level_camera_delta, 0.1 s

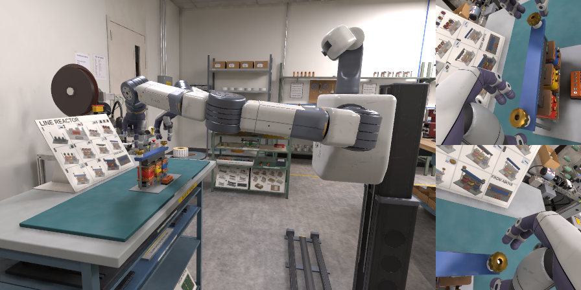R -231 178 1170, 0 100 0, -78 0 63, 50, tips 15 15 125, 23 79 125, 6 80 125, -10 40 66, -21 39 60. L -278 177 964, 0 100 0, 36 0 -93, 50, tips 15 -14 124, 24 -79 125, 6 -79 125, -10 -40 66, -22 -39 59. Base. Camera 1223, 0 18 98, 100 -2 0

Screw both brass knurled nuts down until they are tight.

R510454509500500500501t500500500i500500500m500499500r500500500l501500500 L505455488500500500500t501500500i500500500m500500500r500500500l500500500 B500500500
